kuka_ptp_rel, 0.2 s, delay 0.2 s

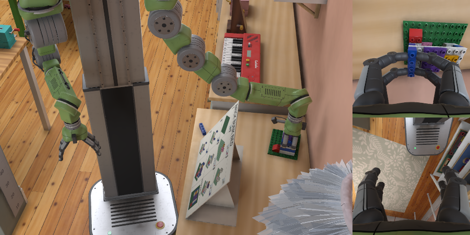R joints -16 -62 26 129 37 -113 -37, 158 -165 876, 1 -1 -100, 0 100 -1, 126, tips 18 -74 147, 18 74 147, -18 74 147, -18 -74 147. L joints 77 32 2 46 150 97 47, 190 701 784, 0 -1 -100, -89 45 0, 11, tips 19 14 130, 18 -12 130, -18 -13 130, -18 14 130. Torso joints 796. Base. Camera 1345 41 2109, -72 11 -68, 17 99 -2

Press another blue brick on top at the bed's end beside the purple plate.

L: PTP_REL {A1 -0.01, A2 0.25, A3 -0.23, A4 -0.36, A5 0.19, A6 -0.45, A7 0.21}
L: GRIP(0.0)
